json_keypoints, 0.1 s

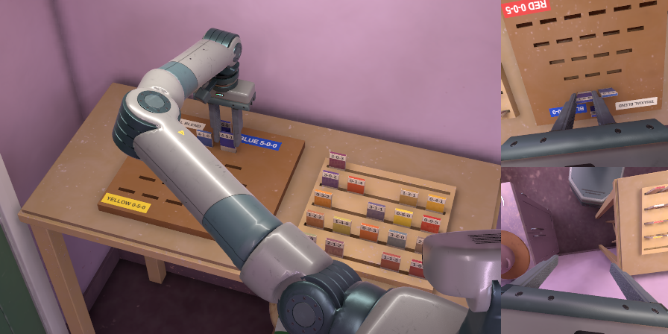R 681 -21 241, 0 0 -100, 0 100 0, 128. L 476 745 76, 0 0 -100, -28 96 0, 37. Base. Camera -500 -86 1316, 54 43 -72, 59 -81 -3
{"right": {"points": [681.2, -20.4, 361.2, 680.9, -94.7, 241.4, 681.0, 53.3, 241.0]}, "left": {"points": [476.2, 744.1, 196.2, 468.1, 771.9, 76.3, 484.3, 717.3, 76.1]}, "base": [0.0, 0.0, 0.000]}

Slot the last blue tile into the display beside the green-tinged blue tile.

{"right": {"points": [681.1, -20.6, 361.2, 680.8, -94.7, 241.3, 680.9, 53.3, 241.1]}, "left": {"points": [476.3, 743.9, 189.4, 469.5, 767.4, 69.5, 483.2, 721.4, 69.4]}}
